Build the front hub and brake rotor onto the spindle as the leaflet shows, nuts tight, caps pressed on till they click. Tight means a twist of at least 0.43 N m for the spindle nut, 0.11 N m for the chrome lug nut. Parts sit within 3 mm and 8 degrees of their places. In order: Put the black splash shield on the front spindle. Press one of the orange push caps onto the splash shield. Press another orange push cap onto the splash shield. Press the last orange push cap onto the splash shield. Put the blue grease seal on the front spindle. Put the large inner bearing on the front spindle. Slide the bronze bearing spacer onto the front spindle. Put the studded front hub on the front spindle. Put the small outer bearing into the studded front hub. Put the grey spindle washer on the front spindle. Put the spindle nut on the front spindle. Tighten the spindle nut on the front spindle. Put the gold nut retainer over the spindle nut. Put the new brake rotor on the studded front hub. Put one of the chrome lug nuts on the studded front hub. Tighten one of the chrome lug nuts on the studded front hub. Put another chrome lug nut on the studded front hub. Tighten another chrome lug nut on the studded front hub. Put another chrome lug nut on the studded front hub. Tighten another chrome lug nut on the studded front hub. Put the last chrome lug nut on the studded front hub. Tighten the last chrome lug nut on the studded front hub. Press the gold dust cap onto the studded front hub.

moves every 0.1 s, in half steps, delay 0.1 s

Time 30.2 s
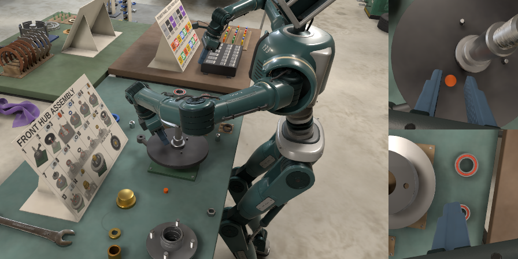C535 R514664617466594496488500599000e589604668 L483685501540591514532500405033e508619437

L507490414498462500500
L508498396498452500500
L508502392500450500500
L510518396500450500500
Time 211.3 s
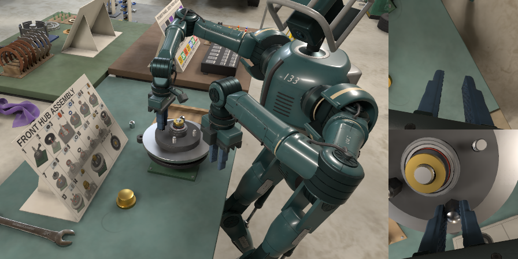C535 R480673503500600499441499419018e496605575 L522652431500600500556500417025e568606372

R500500498502618500500
R500500498502620498500
R500500498504622498500e500486494
R500500498504618498500
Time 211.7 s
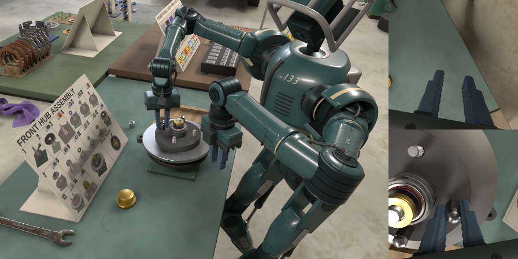C535 R480673503500600499401499484018e497604575 L522651431500600500556500417025e568606372

R500500498502620498500
R500500498502620498500e502482494
R500500498502618498500
R500500498502620498500
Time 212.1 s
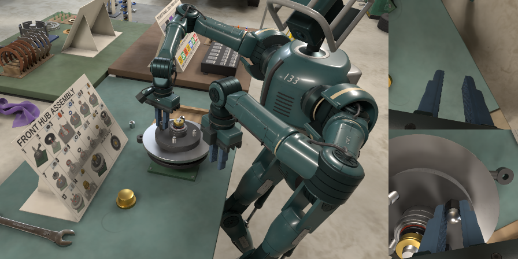C535 R480673503500600499431500573018e497600574 L522651431500600500556500417025e568606372

R500500498502620498500
R500502498502618498500
R502502498502622498500e503482490
R502502498502620498500
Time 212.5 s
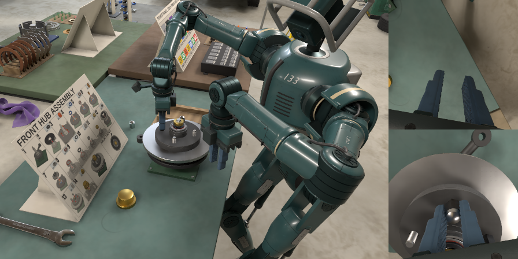C535 R480673503500600499501501600018e497599573 L522651431500600500556500417025e568606372

R502502498502618498500
R502502498502618498500
R502502500502620498500
R502502498502610498500e503480488
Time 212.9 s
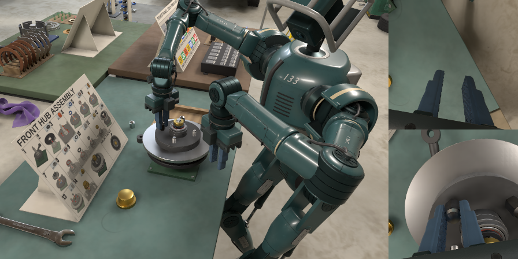C535 R480673503499600499584501554018e498595572 L522651431500600500556500417025e568606372

R502502498502572498500
hold
hold
hold
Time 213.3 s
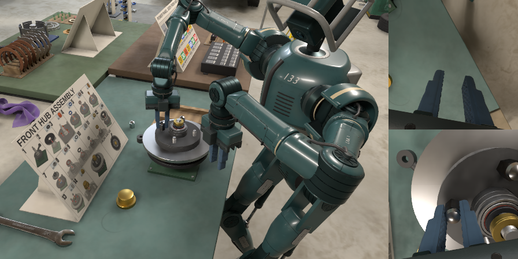C535 R480673503499600499599501513018e499593571 L522651431500600500556500417025e568606372

R502502500500500498510
R502502500500500498507
R500502500
R500500500
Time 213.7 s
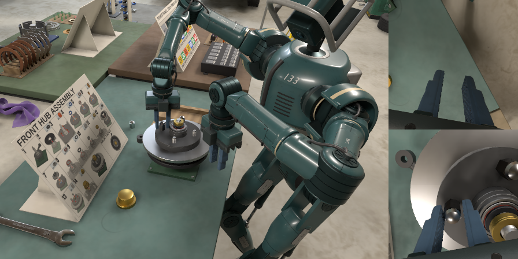C535 R480673503500600499599500513025e499593571 L522652431500600500556500417025e568606372

R500494500502472500500
R500482500500426500500
R500476500498394498500
R500480500500382498500
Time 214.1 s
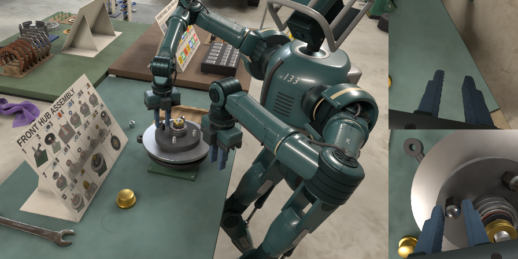C535 R480670503500600499583500556025e499594572 L522651431500600500556500417025e568606372

R498488500500382500500e500506506
R498494500498382500500
R500498500498380500500
R500500500498382500500
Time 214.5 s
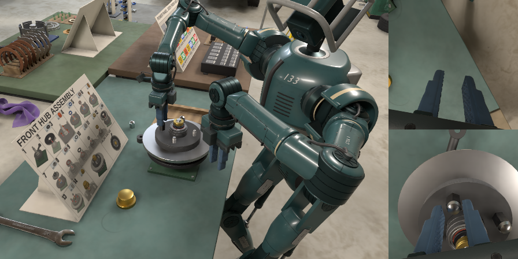C535 R480668503500600500510500599025e498597573 L522652431500600500556500417025e568606372

R500500500498382500500
R500500500498382500500e498510502
R500500500500382500500
R500500498498382500500
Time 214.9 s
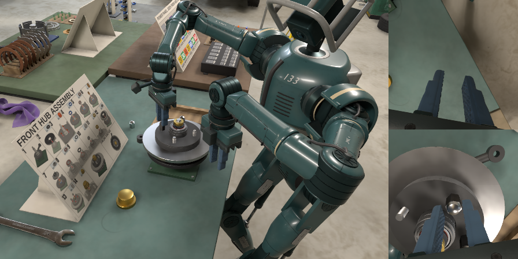C535 R480668503500600500431500572025e497600574 L522651431500600500556500417025e568606372

R500500500498382500500
R500500502498382500500e498510500
R500500500500380500500
R500500498498380500500
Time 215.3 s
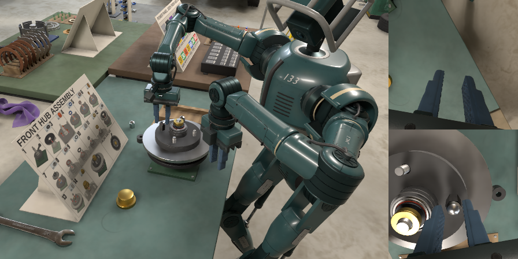C535 R480668503500600500400500494025e497602575 L522652431500600500556500417025e568606372

R500500500498380500500
R500500500500382500500e498508500
R500502500500382500500
R500500500498382500500
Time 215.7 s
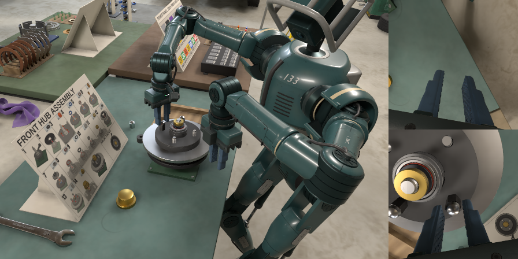C535 R480669503500600500441500419025e496605575 L522651431500600500556500417025e568606372

R500504500498382498500e500506504
R500510500500382500500
R500518500500382500500
R502524500500382500500
